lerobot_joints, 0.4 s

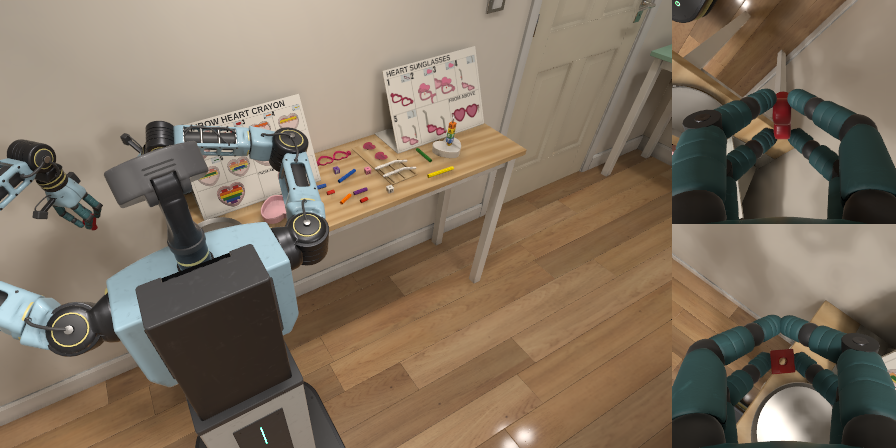R joints 101 21 -77 98 73 -77 131, 533 54 227, 56 34 -76, 59 -80 8, 0, tips 19 -8 127, 19 4 126, -19 14 130, -19 -17 131. L joints 131 53 -110 102 -65 88 93, 470 214 202, 13 -12 -98, 69 72 0, 8, tips 19 10 131, 19 -14 131, -19 -13 130, -19 11 130. Torso joints 543. Base. Camera -568 2 923, 66 -32 -68, -46 -89 -4
{"right_j1.pos": 101.5, "right_j2.pos": 21.0, "right_j3.pos": -77.3, "right_j4.pos": 97.9, "right_j5.pos": 73.1, "right_j6.pos": -76.9, "right_j7.pos": 131.3, "right_grip.pos": 0, "right_thumb_x.pos": 18.6, "right_thumb_y.pos": -8.1, "right_thumb_z.pos": 127.2, "right_index_x.pos": 18.6, "right_index_y.pos": 3.8, "right_index_z.pos": 125.8, "right_middle_x.pos": -18.6, "right_middle_y.pos": 13.8, "right_middle_z.pos": 130.1, "right_ring_x.pos": -18.6, "right_ring_y.pos": -16.7, "right_ring_z.pos": 130.6, "left_j1.pos": 131.0, "left_j2.pos": 52.8, "left_j3.pos": -110.2, "left_j4.pos": 102.5, "left_j5.pos": -64.6, "left_j6.pos": 87.8, "left_j7.pos": 93.2, "left_grip.pos": 7, "left_thumb_x.pos": 18.6, "left_thumb_y.pos": 10.3, "left_thumb_z.pos": 130.9, "left_index_x.pos": 18.6, "left_index_y.pos": -13.5, "left_index_z.pos": 131.0, "left_middle_x.pos": -18.6, "left_middle_y.pos": -13.3, "left_middle_z.pos": 130.3, "left_ring_x.pos": -18.6, "left_ring_y.pos": 11.3, "left_ring_z.pos": 130.4, "t1.pos": 543.4, "forward.pos": 0.0, "left.pos": 0.0, "turn_left.pos": 0.0}

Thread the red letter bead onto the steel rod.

{"right_j1.pos": 101.5, "right_j2.pos": 21.0, "right_j3.pos": -77.3, "right_j4.pos": 97.9, "right_j5.pos": 73.1, "right_j6.pos": -76.9, "right_j7.pos": 131.3, "right_grip.pos": 0, "right_thumb_x.pos": 18.6, "right_thumb_y.pos": -3.8, "right_thumb_z.pos": 125.2, "right_index_x.pos": 18.6, "right_index_y.pos": -2.5, "right_index_z.pos": 122.2, "right_middle_x.pos": -18.6, "right_middle_y.pos": -6.2, "right_middle_z.pos": 121.1, "right_ring_x.pos": -18.6, "right_ring_y.pos": 4.3, "right_ring_z.pos": 120.7, "left_j1.pos": 131.0, "left_j2.pos": 52.9, "left_j3.pos": -110.2, "left_j4.pos": 102.5, "left_j5.pos": -64.6, "left_j6.pos": 87.9, "left_j7.pos": 93.2, "left_grip.pos": 0, "left_thumb_x.pos": 18.9, "left_thumb_y.pos": 0.5, "left_thumb_z.pos": 126.4, "left_index_x.pos": 18.6, "left_index_y.pos": 4.3, "left_index_z.pos": 123.0, "left_middle_x.pos": -18.6, "left_middle_y.pos": 2.8, "left_middle_z.pos": 122.5, "left_ring_x.pos": -18.6, "left_ring_y.pos": -5.6, "left_ring_z.pos": 121.8, "t1.pos": 543.4, "forward.pos": 0.6, "left.pos": -8.9, "turn_left.pos": -0.3}
